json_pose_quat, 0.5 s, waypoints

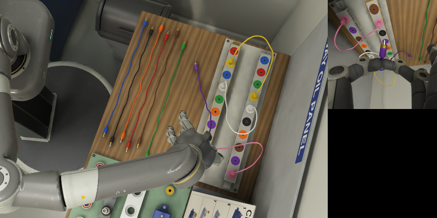R 638 -173 203, 22 35 -91, -85 53 0, 0, tips 0 -12 158, 30 98 175, 0 7 161, -30 95 176. Base. Camera 543 -364 1408, -2 23 -97, 99 10 0
{"arm": {"position": [0.638, -0.173, 0.203], "rotation": [0.188, -0.472, 0.855, 0.103], "gripper": 0.000, "thumb": [0.000, -0.012, 0.158], "index": [0.030, 0.098, 0.175], "middle": [0.000, 0.007, 0.161], "ring": [-0.030, 0.095, 0.176]}, "base": [0.000, 0.000, 0.000]}

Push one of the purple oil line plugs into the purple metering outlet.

{"arm": {"position": [0.642, -0.175, 0.207], "rotation": [0.199, -0.467, 0.855, 0.105], "thumb": [0.000, -0.007, 0.155], "index": [0.030, 0.095, 0.177], "middle": [0.000, -0.001, 0.156]}}
